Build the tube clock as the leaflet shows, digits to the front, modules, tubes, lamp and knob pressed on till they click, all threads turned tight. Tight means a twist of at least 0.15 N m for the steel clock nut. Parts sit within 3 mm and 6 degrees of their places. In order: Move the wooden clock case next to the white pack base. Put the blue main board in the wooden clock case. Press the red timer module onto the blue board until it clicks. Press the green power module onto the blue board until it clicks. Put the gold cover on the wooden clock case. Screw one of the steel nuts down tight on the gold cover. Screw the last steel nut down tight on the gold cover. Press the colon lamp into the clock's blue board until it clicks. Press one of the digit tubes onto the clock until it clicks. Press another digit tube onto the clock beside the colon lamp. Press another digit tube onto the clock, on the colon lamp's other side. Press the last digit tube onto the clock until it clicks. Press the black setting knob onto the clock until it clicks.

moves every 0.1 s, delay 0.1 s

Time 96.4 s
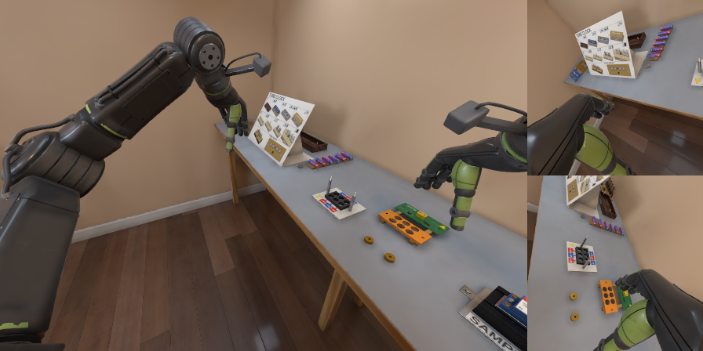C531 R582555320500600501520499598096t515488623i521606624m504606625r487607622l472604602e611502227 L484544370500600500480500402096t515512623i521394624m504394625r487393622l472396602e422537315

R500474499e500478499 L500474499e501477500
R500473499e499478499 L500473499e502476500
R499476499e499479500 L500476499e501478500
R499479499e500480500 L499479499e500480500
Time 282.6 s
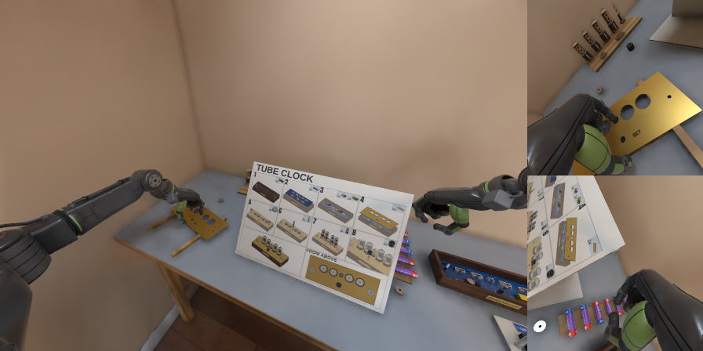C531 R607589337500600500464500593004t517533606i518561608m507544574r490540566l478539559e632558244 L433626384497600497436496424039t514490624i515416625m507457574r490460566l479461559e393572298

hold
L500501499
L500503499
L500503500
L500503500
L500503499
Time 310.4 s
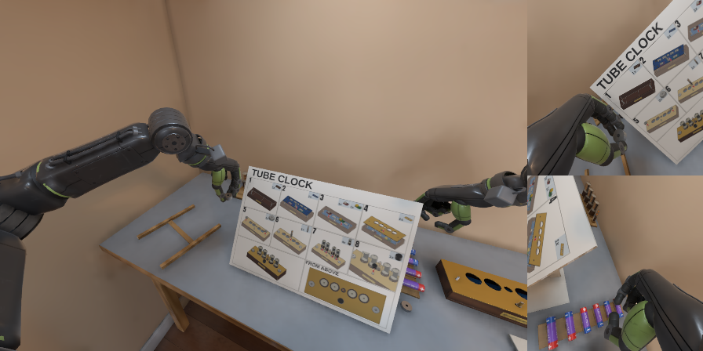C531 R607587337500600500464500593004t517533606i518561608m507544574r490540566l478539559e632558245 L479575352499600499441499419014t515469625i524440626m506441626r490458557l478459552e397550303

L526487487500505499500
L513492492500503499500
hold
hold
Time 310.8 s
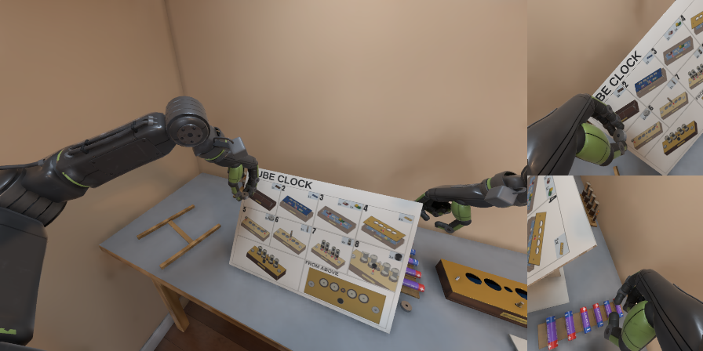C531 R607587337500600500464500593004t517533606i518561608m507544574r490540566l478539559e632558245 L489571347499600499435498424014t515469625i524440626m506441626r490458557l478459552e404547308

hold
hold
hold
B500498500
B498493500
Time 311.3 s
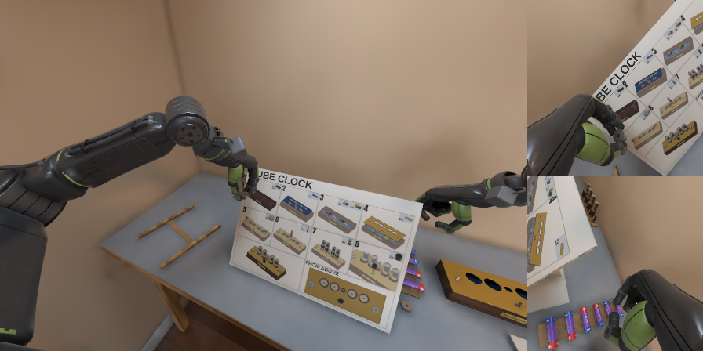C531 R607587337500600500464500593004t517533606i518561608m507544574r490540566l478539559e632558245 L489571347499600499435498424014t515469625i524440626m506441626r490458557l478459552e404547308

B497484500
B495476500
B493468501
B492461501
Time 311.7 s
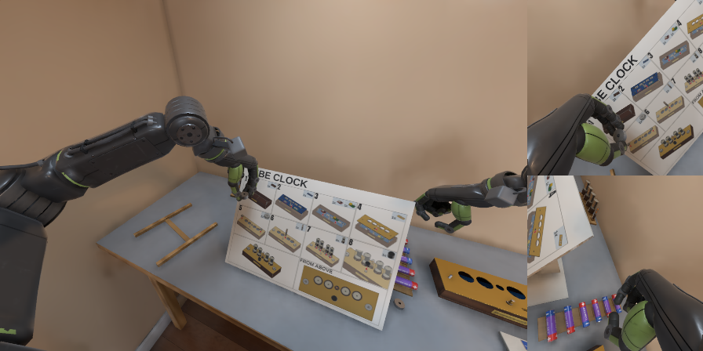C531 R607586337501600500464501593004t517533606i518561608m507544574r490540566l478539559e633558244 L489571347500600498436499424014t515469625i524440626m506441626r490458557l478459552e405547308

B491455500
B489449500
B488444501
B488441501
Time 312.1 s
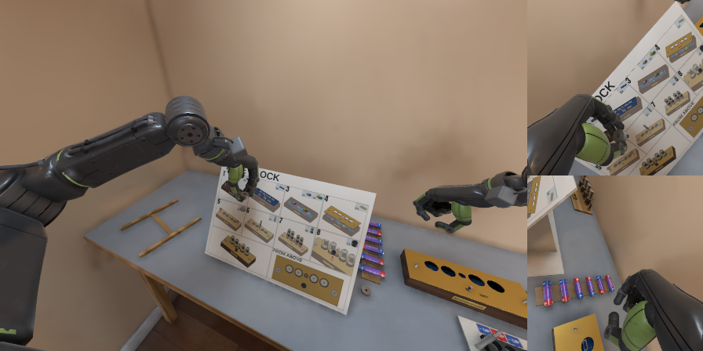C531 R607587337500600500464501593004t517533606i518561608m507544574r490540566l478539559e633558244 L489571347499600499435499424014t515469625i524440626m506441626r490458557l478459552e405547308

B488439500
B487437500
B487436501
B487436501
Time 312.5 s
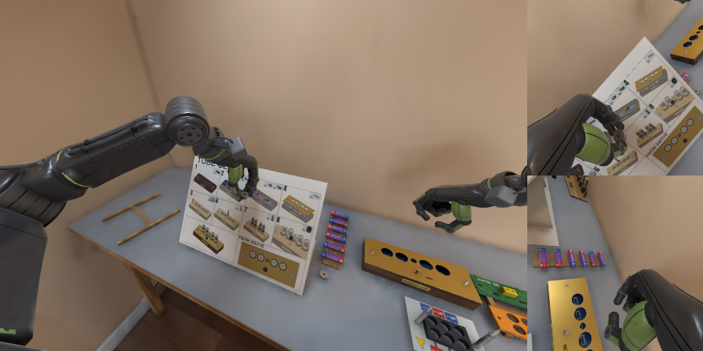C531 R607587337500600500464500593004t517533606i518561608m507544574r490540566l478539559e632558245 L489571347499600499435498424014t515469625i524440626m506441626r490458557l478459552e404547308

B487438500
B488441500
B489445501
B489449501
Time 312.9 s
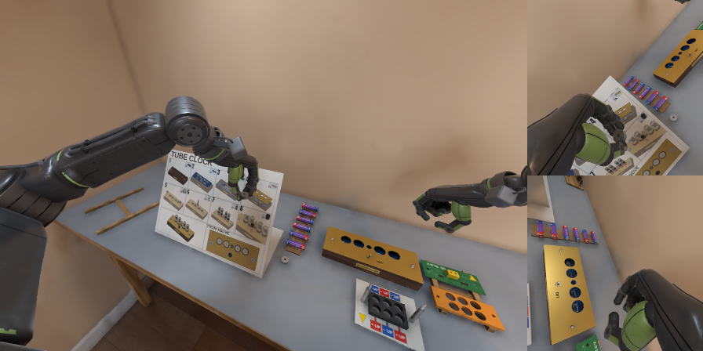C531 R606587337500600500464500593004t517533606i518561608m507544574r490540566l478539559e631558245 L488571347499600499435498424014t515469625i524440626m506441626r490458557l478459552e403547309

B490455500
B492462500
B494469500
B495476501
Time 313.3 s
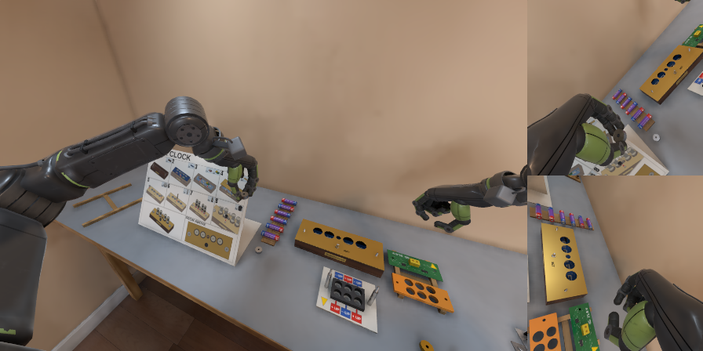C531 R606587338500600500464500593004t517533606i518561608m507544574r490540566l478539559e631558245 L488571347499600499436498424014t515469625i524440626m506441626r490458557l478459552e403548309

B497483501
B498491500
hold
hold
